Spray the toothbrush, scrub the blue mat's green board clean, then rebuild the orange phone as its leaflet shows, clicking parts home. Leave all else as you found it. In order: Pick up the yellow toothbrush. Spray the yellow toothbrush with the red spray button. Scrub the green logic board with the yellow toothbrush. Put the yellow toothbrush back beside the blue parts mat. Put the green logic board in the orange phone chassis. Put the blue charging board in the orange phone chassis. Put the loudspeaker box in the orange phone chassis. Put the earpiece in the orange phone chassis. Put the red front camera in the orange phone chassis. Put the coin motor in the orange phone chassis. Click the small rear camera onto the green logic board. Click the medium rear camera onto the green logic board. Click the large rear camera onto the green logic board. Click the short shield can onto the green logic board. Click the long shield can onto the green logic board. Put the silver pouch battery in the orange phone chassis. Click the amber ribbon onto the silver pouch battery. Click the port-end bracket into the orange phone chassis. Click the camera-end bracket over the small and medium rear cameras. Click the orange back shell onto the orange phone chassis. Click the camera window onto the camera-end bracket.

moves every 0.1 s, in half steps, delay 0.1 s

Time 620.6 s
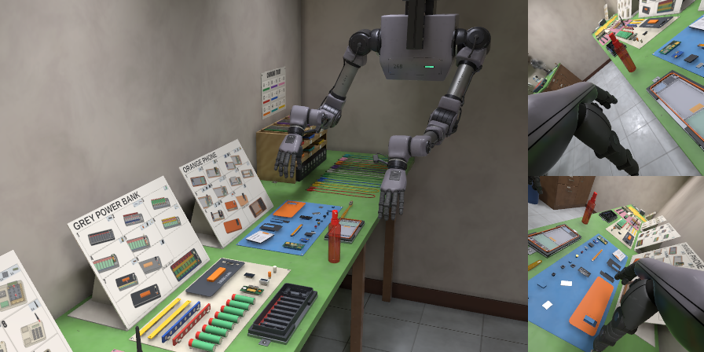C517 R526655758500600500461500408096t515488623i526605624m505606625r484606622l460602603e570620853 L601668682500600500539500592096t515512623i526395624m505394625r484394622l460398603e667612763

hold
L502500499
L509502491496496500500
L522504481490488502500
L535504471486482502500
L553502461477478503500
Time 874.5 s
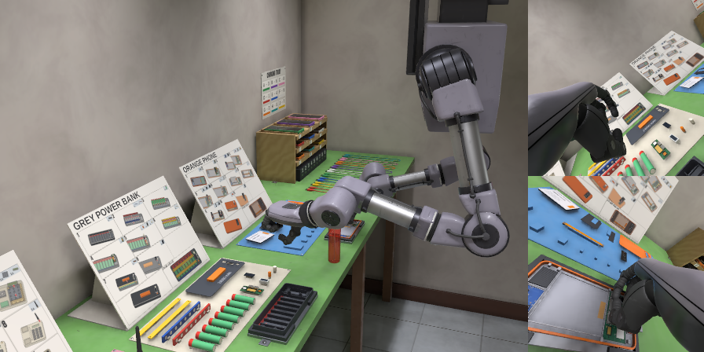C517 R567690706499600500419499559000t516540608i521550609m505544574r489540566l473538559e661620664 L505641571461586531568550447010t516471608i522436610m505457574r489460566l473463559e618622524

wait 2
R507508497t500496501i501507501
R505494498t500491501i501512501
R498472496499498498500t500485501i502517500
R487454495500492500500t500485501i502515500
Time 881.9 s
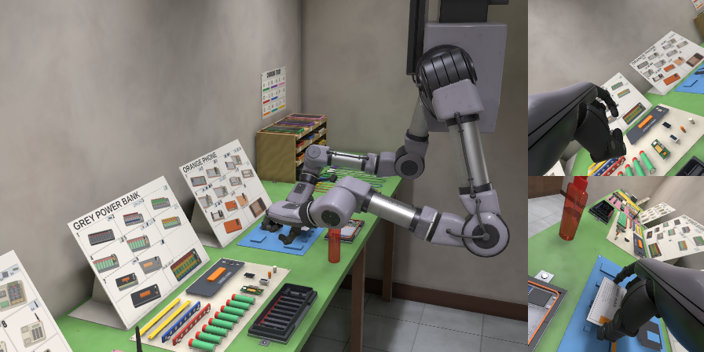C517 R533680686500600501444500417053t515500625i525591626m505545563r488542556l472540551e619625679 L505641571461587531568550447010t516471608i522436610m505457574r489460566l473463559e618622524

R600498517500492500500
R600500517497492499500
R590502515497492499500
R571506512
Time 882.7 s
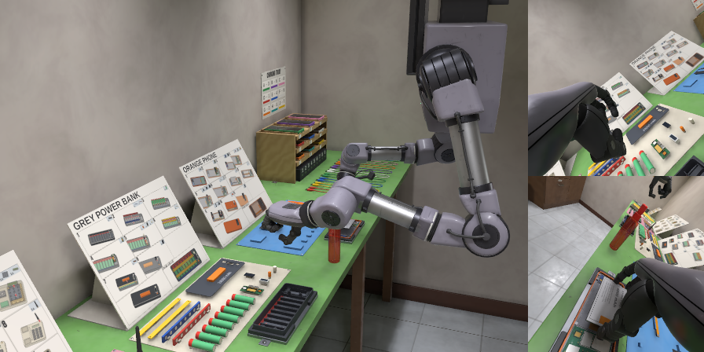C517 R565682691500600500451500413053t515500625i525591626m505545563r488542556l472540551e650617693 L505641571461587531568550447010t516471608i522436610m505457574r489460566l473463559e618622524

R500504500
hold
hold
hold
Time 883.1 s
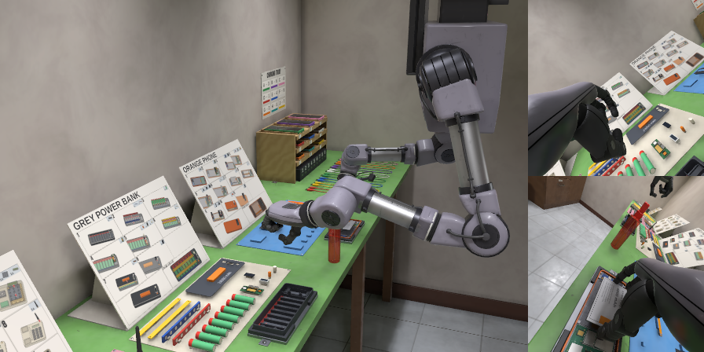C517 R565683691500600500451500413053t515500625i525591626m505545563r488542556l472540551e650617693 L505641571461587531568550447010t516471608i522436610m505457574r489460566l473463559e618622524

R502506499
R502512499
R502510499
R500506500
hold
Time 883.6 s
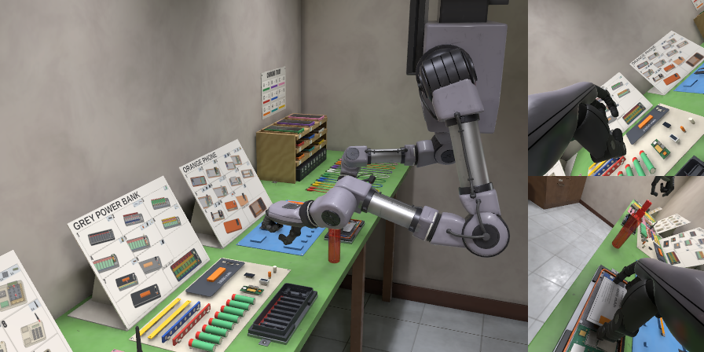C517 R565685691500600500451500413053t515500625i525591626m505545563r488542556l472540551e650618692 L505641571461587531568550447010t516471608i522436610m505457574r489460566l473463559e618622524

hold
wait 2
R501500502
hold
hold
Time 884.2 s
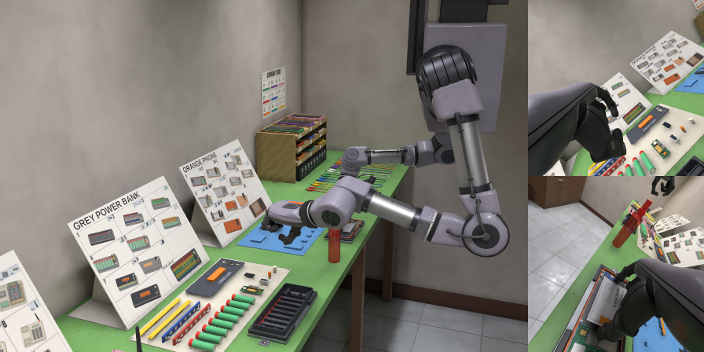C517 R566685691500600500451500413053t515500625i525591626m505545563r488542556l472540551e650618692 L505641571461587531568550447010t516471608i522436610m505457574r489460566l473463559e618622524

hold
Rt501511501i499490501
Rt501504500i500497500
Rt500499500i500501500
hold
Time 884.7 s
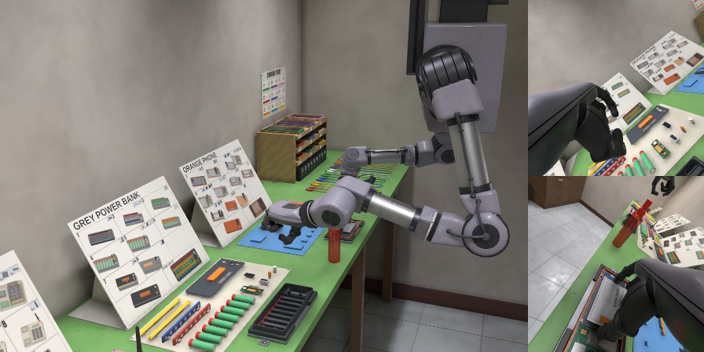C517 R566685691500600500451500413054t515500625i525592626m505545563r488542556l472540551e650618692 L505641571461587531568550447010t516471608i522436610m505457574r489460566l473463559e618622524

Rt500499500
Rt500499500i500501500
Ri500502500m500499502r500499502l500499502
R500496500i500503500m500499506r500499505l500499504
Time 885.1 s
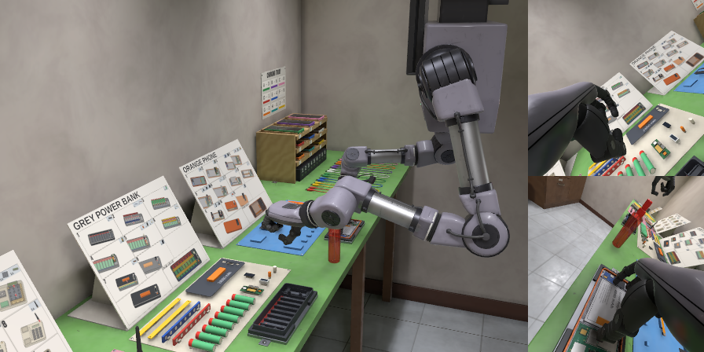C517 R566685691500600500451500413056t515498625i525593626m505545563r488542556l472540551e650618692 L505641571461587531568550447010t516471608i522436610m505457574r489460566l473463559e618622524

R500492500t500499500r500499505l501498505
R498488501m500500506r500499506l500499505
R495482504m500500505r500499505l500499504
R490476507m500500504r500499504l500500503
